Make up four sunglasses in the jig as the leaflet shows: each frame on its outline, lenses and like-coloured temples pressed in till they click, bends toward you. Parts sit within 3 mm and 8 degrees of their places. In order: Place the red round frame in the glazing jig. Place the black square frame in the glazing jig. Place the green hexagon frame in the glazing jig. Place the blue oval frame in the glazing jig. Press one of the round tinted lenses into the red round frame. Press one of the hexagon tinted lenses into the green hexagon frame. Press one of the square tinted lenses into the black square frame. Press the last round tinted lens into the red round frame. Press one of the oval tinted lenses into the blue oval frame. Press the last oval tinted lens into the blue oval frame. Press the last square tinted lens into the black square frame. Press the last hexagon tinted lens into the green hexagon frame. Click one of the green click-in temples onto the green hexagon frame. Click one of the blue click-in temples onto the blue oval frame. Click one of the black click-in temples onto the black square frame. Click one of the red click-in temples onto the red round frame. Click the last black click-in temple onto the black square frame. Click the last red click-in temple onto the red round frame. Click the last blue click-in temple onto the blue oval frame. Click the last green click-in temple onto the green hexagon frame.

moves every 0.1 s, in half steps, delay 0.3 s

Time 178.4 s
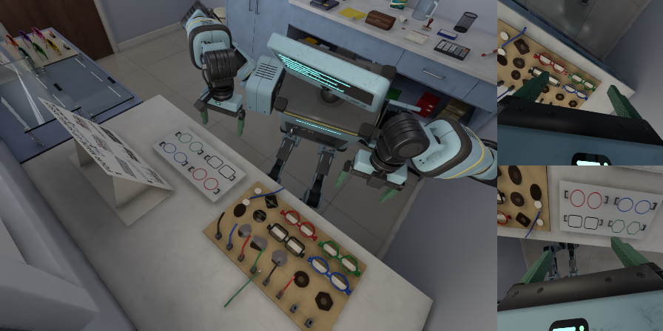C553 R488639393500600500408500538110e466592466 L584641337500600500592500461110e657611342

hold
B500499496
B500495487
B500489474
B500484461
B500480450
B499476441
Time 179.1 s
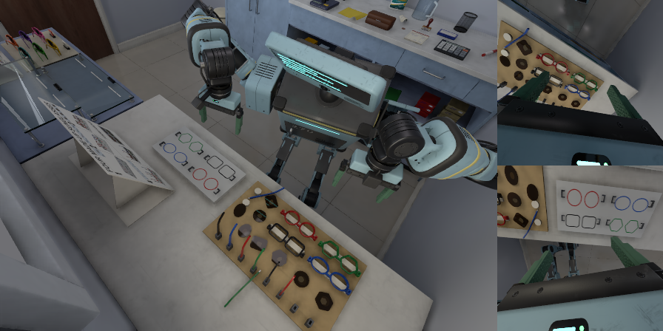C553 R486639396500600500409500541110e465592469 L579641338500600500591500459110e654612341

B499474434
B499472429
B498471426
B498470426
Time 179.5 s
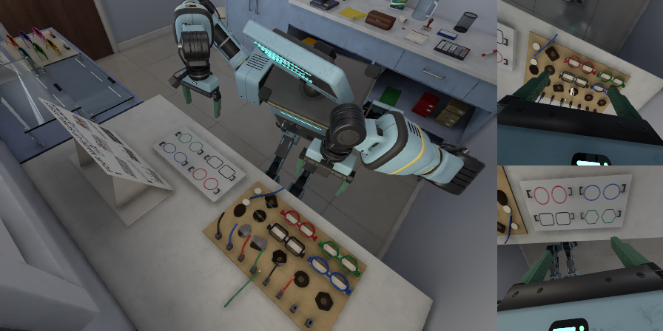C553 R468639418500600500416500555110e460592491 L551641346500600500583500445110e628612337

B499471428
B499474433
B499477439
B499480449
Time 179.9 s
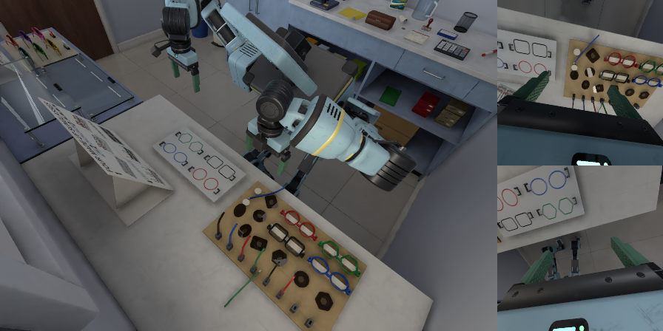C553 R452639449500600500429500570110e459592526 L519641362500600500571500429110e589611339

B500484459
B500489471
B500494484
hold
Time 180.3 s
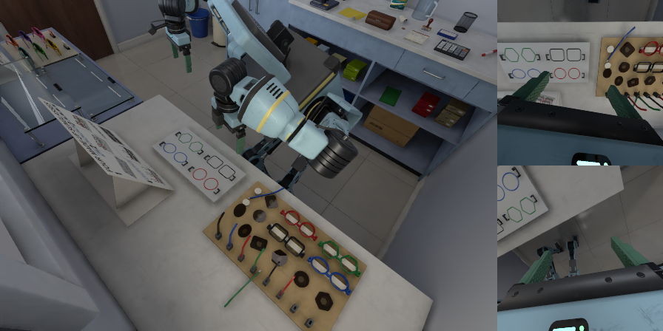C553 R442639483500600499445501583110e464592554 L491641384500600500555500416110e556611346

hold
hold
hold
hold
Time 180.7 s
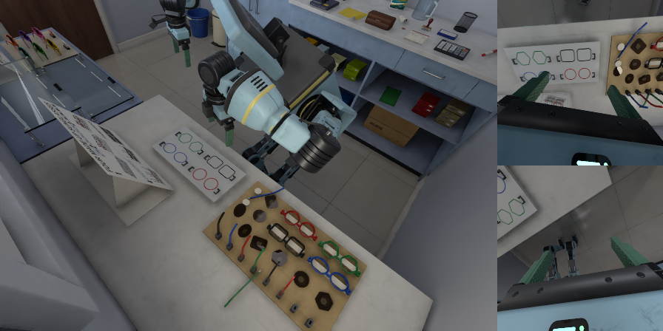C553 R441639490500600500448500586110e467592563 L485641389500600500551500414110e547611350

hold
hold
R506522501 L515510490500498500460
R511544502 L532520476500496500460
R514546503 L554532459500494500460
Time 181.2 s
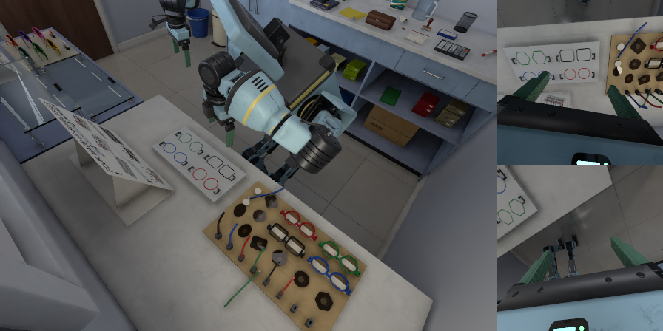C553 R441639490500600500448500586110e467592562 L485641389500600500551500414110e547611350

R511538502 L571542445500492500460
R506522501 L580548439500490500469e593542459
L583550440500490500500e599542468
R500500500 L583548440502490499500e599548475
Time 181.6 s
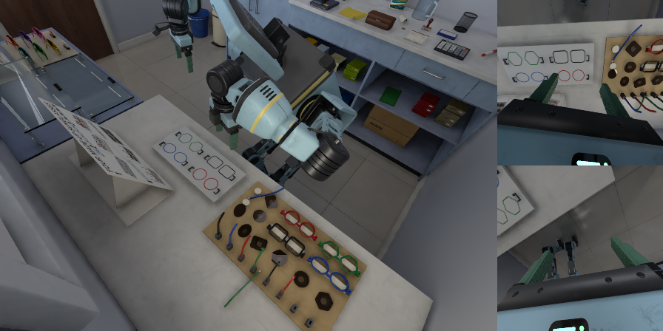C553 R443646491500600500448500586110e466594564 L492645384500600500554500416071e554615345

L581548438501490497500e599552482
L581550438499490498500e600554491
L581550441500490500500e601556500
L581548441500490500500
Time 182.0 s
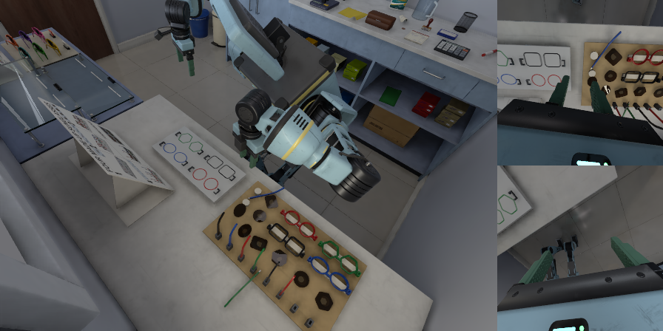C553 R444649491500600500448500586110e466595565 L510656370499600500560501420040e576626337

L580548439499492498500
R500500500 L580548439499492498500
L581548441502490499500
L576546444500490500500
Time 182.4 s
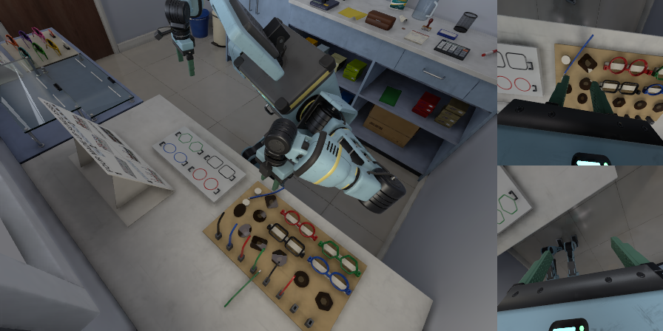C553 R444649491500600500448500586110e466595565 L528667357499600500566501425040e599638337

L568540450499492498500
L550530464499494498500
L530518477
L512508489500498500500
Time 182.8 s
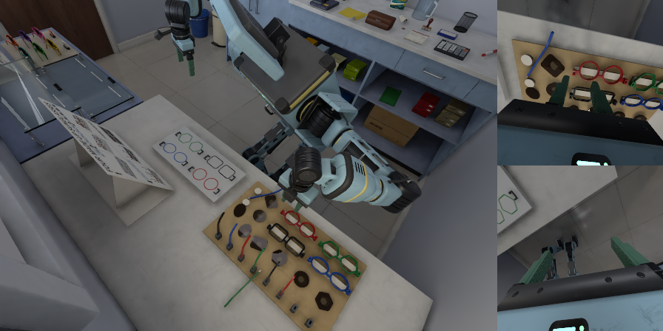C553 R444649491500600500448500586110e466595565 L544676345500600501570501429040e619649344

hold
L500500500
hold
hold
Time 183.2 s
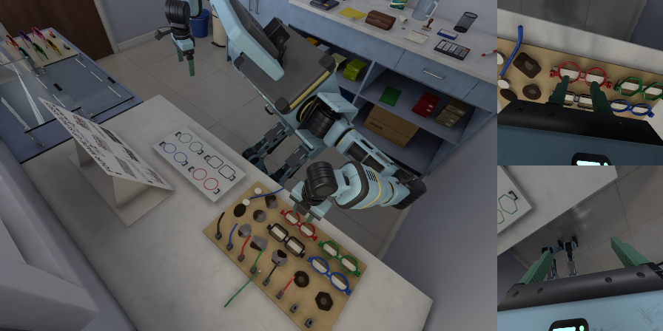C553 R444649491500600500448500586110e466595565 L553682338500600500573500432040e626653348

L499516496
L502534492499498498500
L504540492
L504536495
L501532497
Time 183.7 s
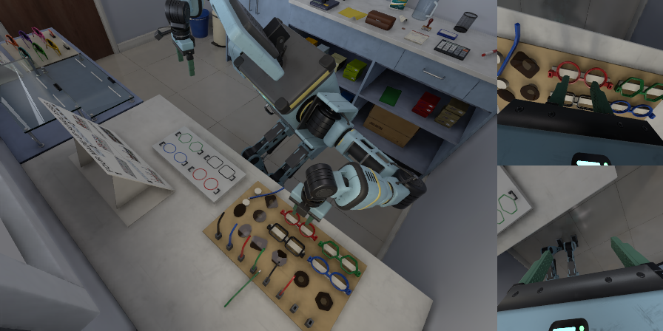C553 R444649491500600500448500586110e466595565 L553685337500600500573500432040e626653349

L499524498
L500512500
hold
hold
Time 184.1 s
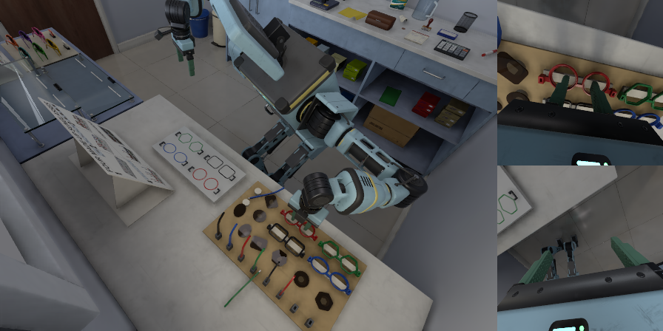C553 R444649491500600500448500586110e466595565 L554692336501600500574499432040e628653350

L500500500498500501477
hold
hold
hold
hold
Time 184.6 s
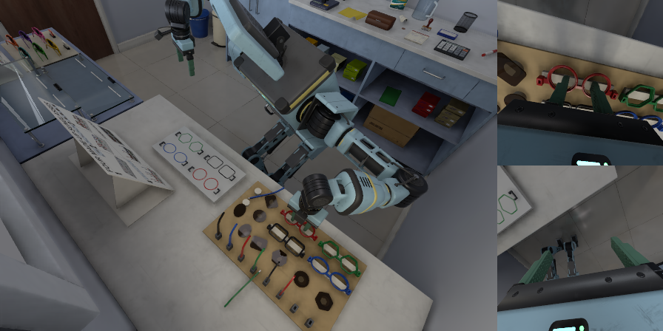C553 R444649491500600500448500586110e466595565 L554693336501600500574499432040e628653350

L500500500500498500494
hold
hold
L500482500
L498464501
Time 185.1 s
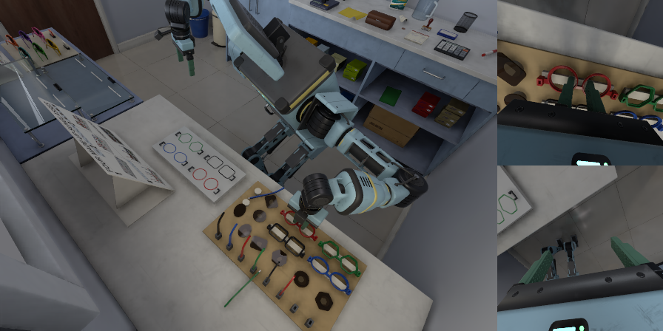C553 R444649491500600500448500586110e466595565 L554693336500600499574499433022e629653350

L492448503
L482444509502502499500
L455462523
L430486535
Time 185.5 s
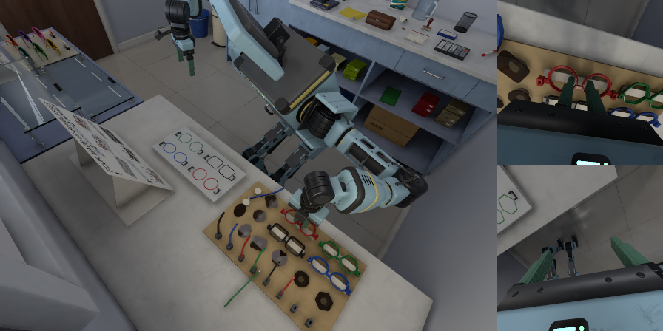C553 R444649491500600500448500586110e466595565 L554691336500600499574499433022e628653350

L415500542
L409504547
L407506548e410472469
L407506548e406470474
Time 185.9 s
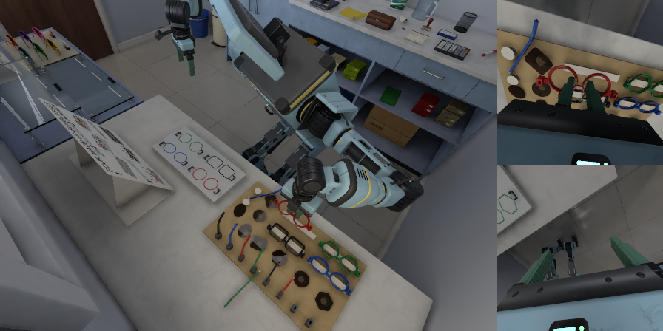C553 R444649491500600500448500586110e466595565 L545681341501600500574499433022e618649344

L406504546e402472479
L407504548e399476486
L407504548e399476493
L409504547
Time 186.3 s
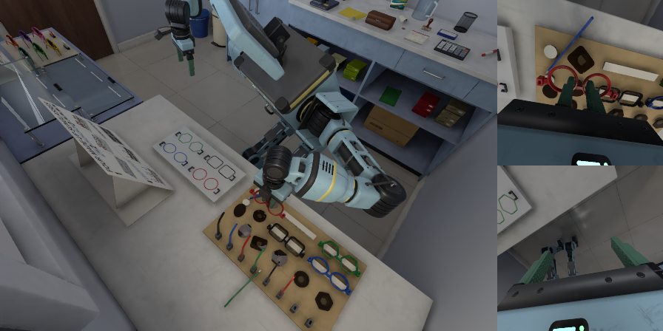C553 R444649491500600500448500586110e466594565 L527682350501600500574499433022e598643336

L407504548
L406504546
L406504546
L409504547e405488527
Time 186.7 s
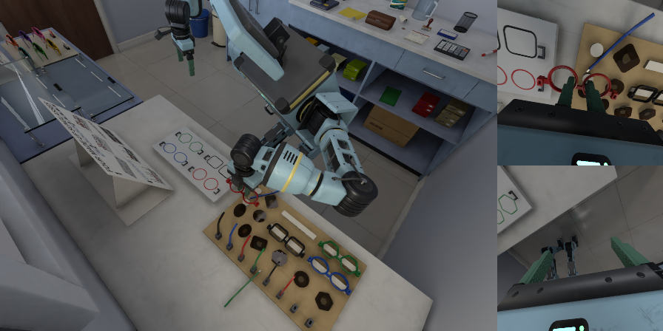C553 R444649491500600500448500586110e466595565 L504683362501600500574499433022e575638334

L416504544e416490530
L426502537e429490531
L447502526e449494524
L467502515498500501500e470498516
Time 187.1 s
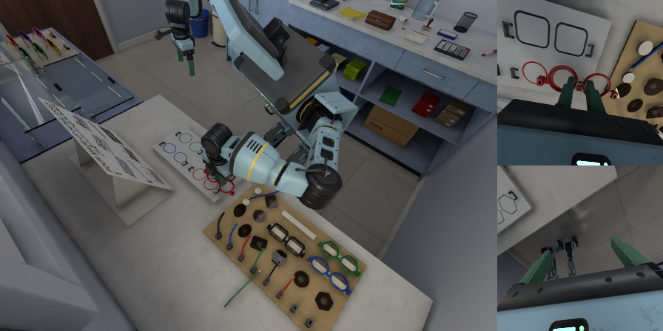C553 R444649491500600500448500586110e466595565 L485684372501600500574500432022e552635339

L484502506e487502506
hold
hold
hold
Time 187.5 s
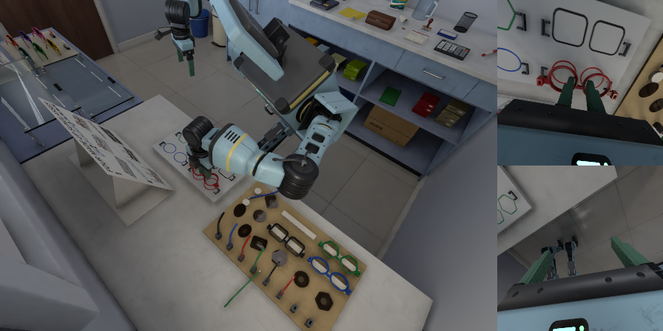C553 R444649491500600500448500586110e466595565 L471685379501600500574499433022e540634344

hold
L501512502498500501500
L503524501
L503528501
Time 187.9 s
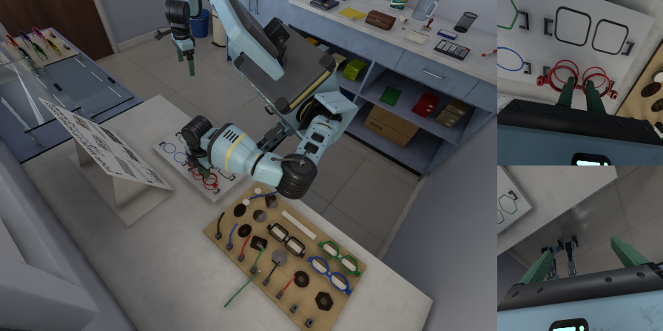C553 R444649491500600500448500586110e466594565 L470685379500600500574500433022e539634345

L503524501
L501520502
L500516500
L500510500
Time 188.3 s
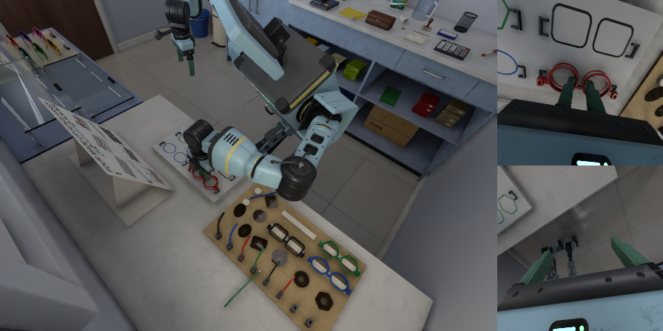C553 R444649491500600500448500586110e466594565 L471690379500600499574499433022e539636344

L500504500501500502505
hold
hold
L500502500
